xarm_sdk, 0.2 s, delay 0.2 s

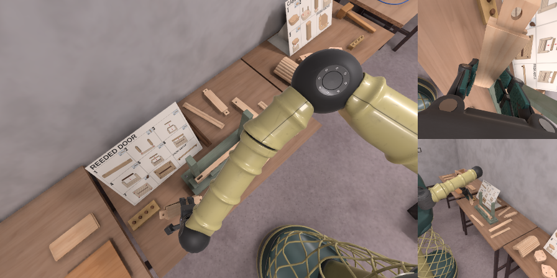R 775 -13 147, 37 -23 -90, 46 -79 40, 44. Base. Camera 654 -15 952, 20 -34 -92, -90 -44 -3
arm.set_servo_cartesian([775.5, -12.7, 146.6, 156.2, -10.7, 35.0])
arm.set_gripper_position(337)
base.move(0.0, 0.0, 0.0)

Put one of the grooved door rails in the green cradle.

arm.set_servo_cartesian([752.2, -78.0, 175.9, 160.2, -32.6, 11.6])
arm.set_gripper_position(262)
